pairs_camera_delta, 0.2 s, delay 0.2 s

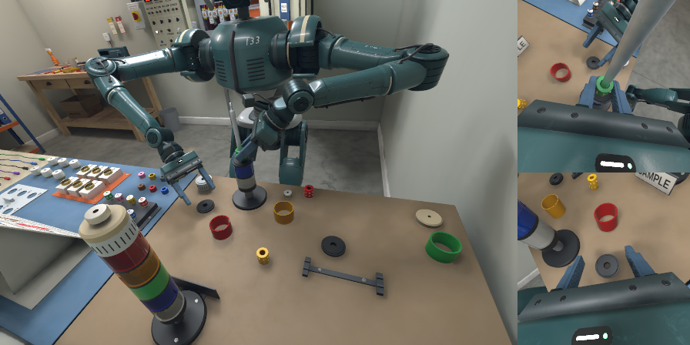R -174 61 689, 59 80 -7, -73 49 -48, 74. L -48 -54 635, -65 57 49, 6 -61 79, 27. Base. Camera 500, -13 -79 -60

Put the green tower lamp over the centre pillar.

R: position x=+0 y=+0 z=+0 | L: position x=+1 y=+3 z=+2 rotation rx=+0.0 ry=+0.0 rz=-0.2 grip=+20 | base forward=+0 left=+0 turn_left=+0.0
